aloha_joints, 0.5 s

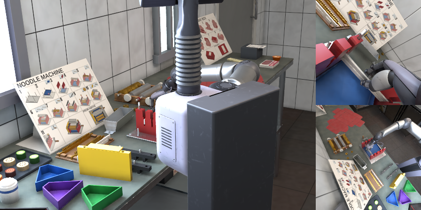R joints 97 69 73 87 -88 -41 0, 571 -310 63, 2 0 -100, 95 31 2, 5, tips 12 31 105, 20 48 106, 5 49 104, -9 36 47. Torso joints 769. Base. Camera -725 722 714, 73 -59 -35, -63 -77 -3
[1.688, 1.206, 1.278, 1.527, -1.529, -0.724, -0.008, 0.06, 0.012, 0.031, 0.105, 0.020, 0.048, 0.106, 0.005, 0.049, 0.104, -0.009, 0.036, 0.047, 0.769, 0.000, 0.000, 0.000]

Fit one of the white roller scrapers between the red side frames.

[1.678, 1.204, 1.270, 1.523, -1.530, -0.706, -0.009, 0.00, 0.014, 0.042, 0.101, 0.018, 0.041, 0.103, 0.004, 0.043, 0.102, -0.008, 0.036, 0.047, 0.769, 0.000, 0.000, 0.000]
